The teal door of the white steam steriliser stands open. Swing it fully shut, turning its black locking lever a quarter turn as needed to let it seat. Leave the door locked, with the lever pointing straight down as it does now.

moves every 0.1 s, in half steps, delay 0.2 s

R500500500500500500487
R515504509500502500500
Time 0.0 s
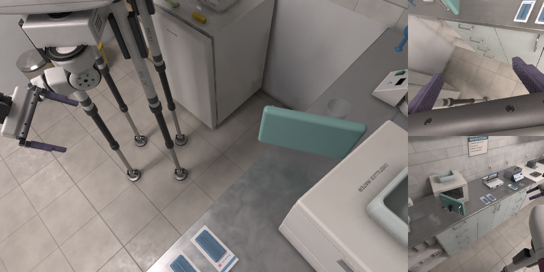C558 R411634345576564508488526404110e310661371

R539508523498504501474
R564514537498506501500
R583518546498510501485
R592520552498512501500
R597520555496512501487
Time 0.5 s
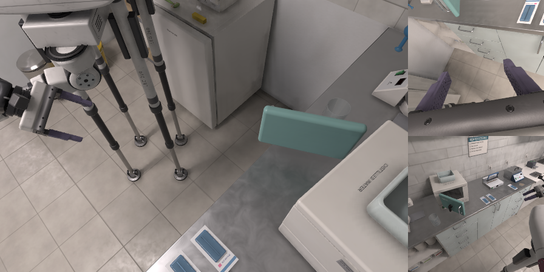C558 R423637352576565503483525405072e311656370

R597520555496510499500
R599520552498510499487
R598520550498512501500
R599520552496514501500
R599520552496514499500e580378481
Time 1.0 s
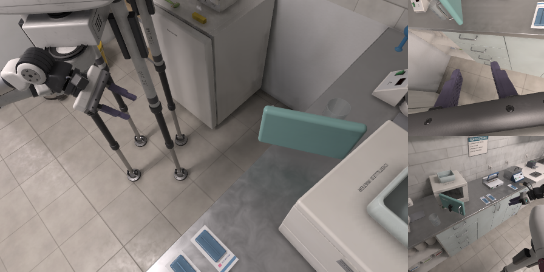C558 R446642364575565495474523406046e316639365

R600522550498512499500e605404458
R600522548498512499500e630422445
R601520546496514499500e649432446
R601518546496516499500e664448448
R598518542496516499500e676476447
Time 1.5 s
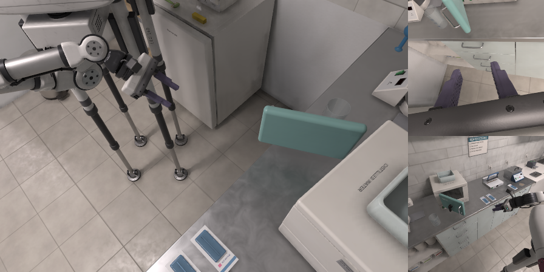C558 R475649378573566482461519410046e349607354

R600518540496516499500e684498453
R601520539496516501500e685508474
R603520539496518501500e682516493
R604520534496518499500e677534503
R605522530494520500500e673554512
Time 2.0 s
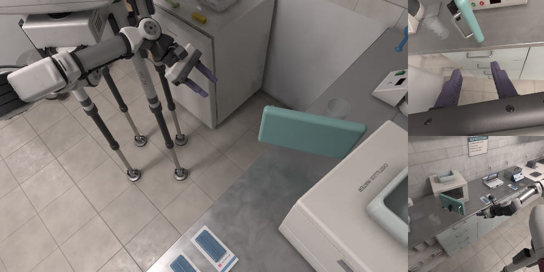C558 R502655389569566469448515416046e397605345

R605524528494522502500e665568522
R606524524494522502500e654580534
R606526517494524502500e635570549
R606528509492526502500e615544567
R606526501492528502500
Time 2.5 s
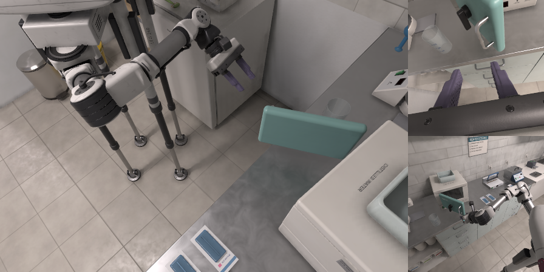C558 R527660396561565456434511426046e432619349

R605524489492530502500
R600524471490534503500
R590522451490536503500
R577520432490538501500
R556516423490534501500e544526563
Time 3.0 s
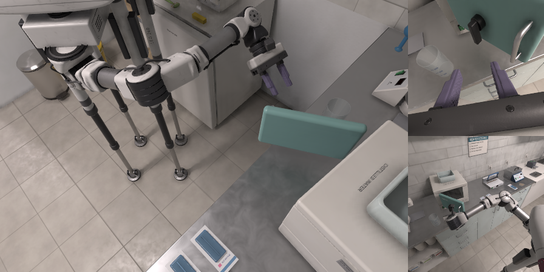C558 R557668391541563434414503449046e461629374

R534512427492528502500e527516547
R517506446496518501500
R505502474498508501500
hold
hold
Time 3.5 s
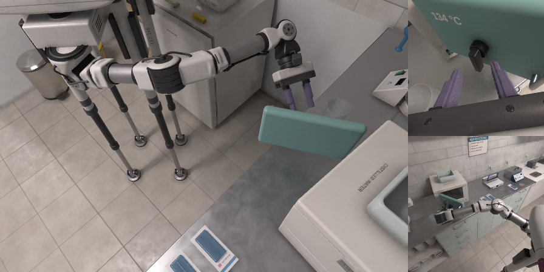C558 R565671376525559424405500468046e468634384

R507526488498512499500
R512552474495522497500
R514560467494524500500
R511546462494524500493
R506530467496518499500
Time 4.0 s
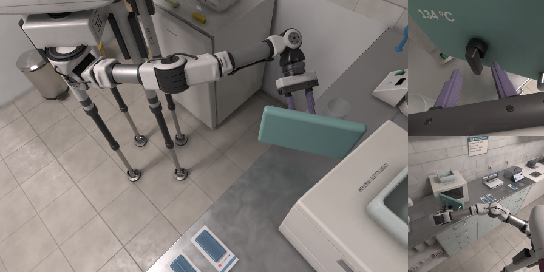C558 R568679371516557419402500481046e472641391

R502518475496512499500
R500508485498506499500
hold
hold
R500498500500500500461
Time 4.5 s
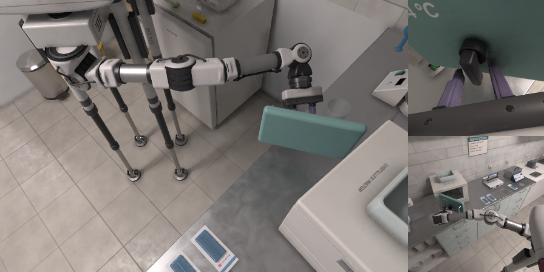C558 R568684366508554416400500491039e475647398

R500500500
hold
R501502504
hold
hold
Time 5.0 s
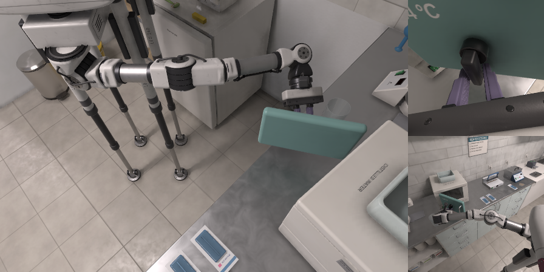C558 R568684365507554416400499492022e475648398

R496502493
R489502480501496502500
R482502463503494510500
R479502454501492518500
R479500452499492529500
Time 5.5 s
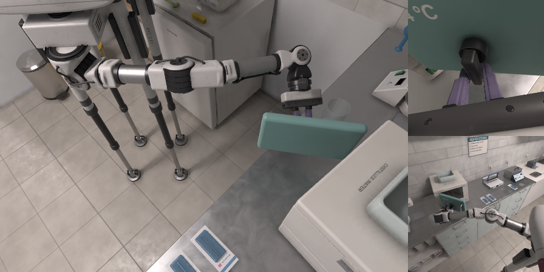C558 R566684361506555416401497490020e474646393

R481500460497492536500
R485498469494490539500
R487498474493486537500
R488496472493486535500
R490496472491486536500
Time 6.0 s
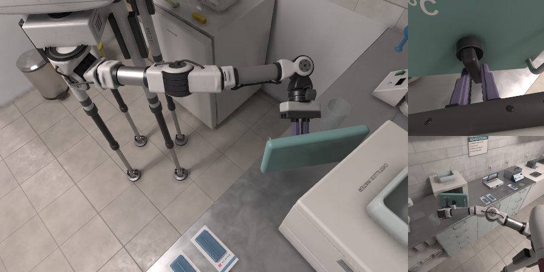C558 R561683351497552415407467483016e473647391

R491496473489488536500
R491494475489490536500
R492494477487490537500
R494494477486492535500
R494492479486492535500
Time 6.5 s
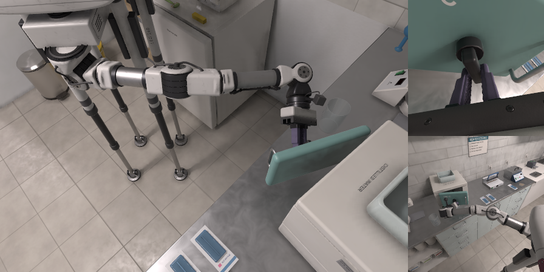C558 R559682344495543410426438474016e473647389

R494492479485492535500
R495490481483492536500
R497490482483494536500
R497490482482494534500
R499490482482492534500
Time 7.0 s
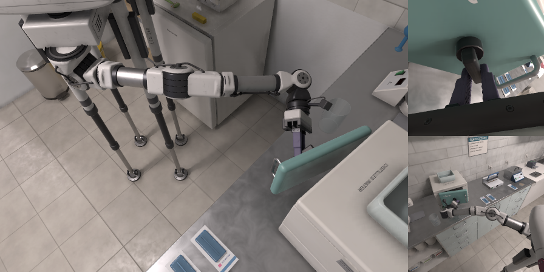C558 R559680340493531405450417476016e473648390

R500488484480492534500
R500488485480494534500
R501488487480494532500
R501488487480494532500
R501490489481496528500
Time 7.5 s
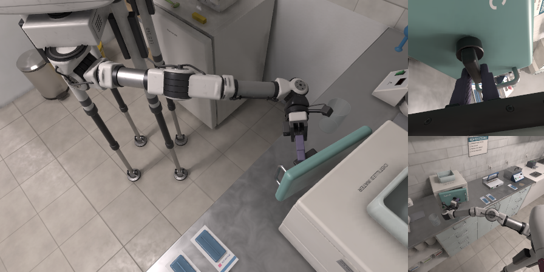C558 R559677335496512401483402489016e473650389

R503490489483496523500
R507494481489488513500
R512498474495482503500
R512498476498484501500
R511500480498488499500
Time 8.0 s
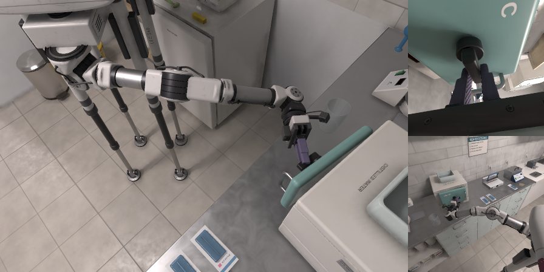C558 R560675331504501400500400499016e472648387

R509500485498492499500
hold
hold
R509502485506494490500
R509506485514494482500
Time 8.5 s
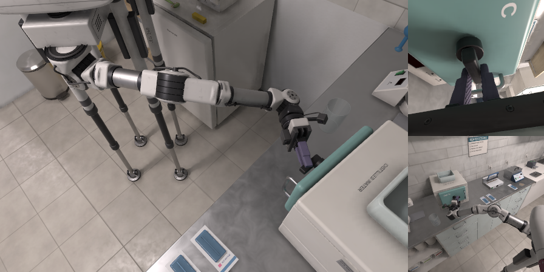C558 R561675330510500400501400500016e470645383

R509510485520494474500
R509512487523494471500
R511512487525496469500
R511512487525496469500
R511512489525496469500
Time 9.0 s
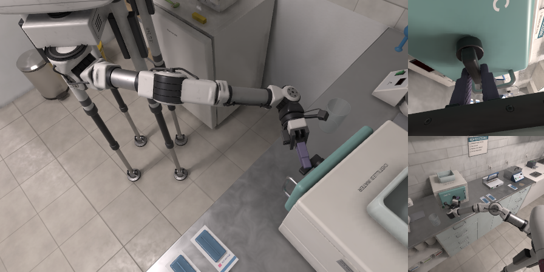C558 R561677330512515402480404483016e468643379

R513512488525496469500
R514512490525496469500
R514510490525496469500
R514510490525496469500
R516510492527496468500
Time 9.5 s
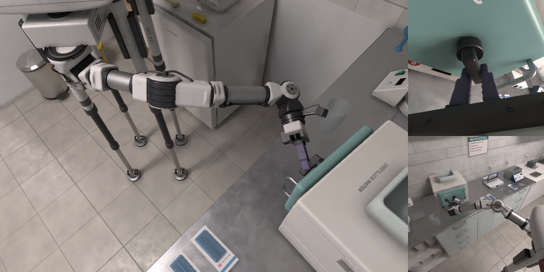C558 R562680331518532407455419463016e465640374

R516510492527496468500
R516510492525496469500
R517508493525496469500
R517508493525496469500
R517508495525498469500
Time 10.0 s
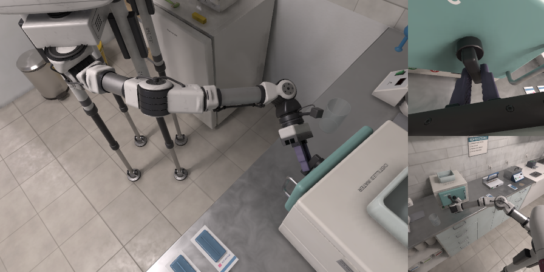C558 R564682332529545416436444448016e460639367

R517506495525498469500
R516506498525498469500
R516506498525498471500
R516504500525498471500
R516504500525500471500
